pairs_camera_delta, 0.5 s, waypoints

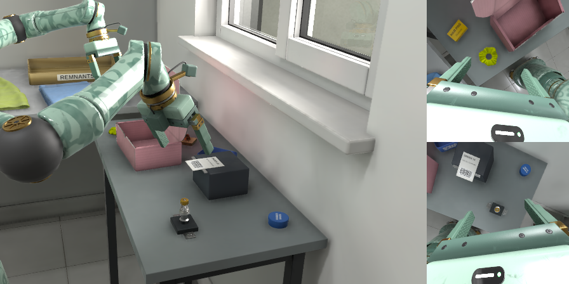R -60 5 992, 33 72 61, 81 12 -57, 110. L -324 -202 1497, 26 95 20, -42 29 -86, 110. Base. Camera 1345, 4 -92 -38

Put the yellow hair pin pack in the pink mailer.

R: position x=+1 y=+1 z=+0 rotation rx=+0.1 ry=+0.0 rz=+0.0 | L: position x=+0 y=+0 z=-1 rotation rx=+0.1 ry=+0.0 rz=+0.1 | base forward=+0 left=+11 turn_left=+0.5
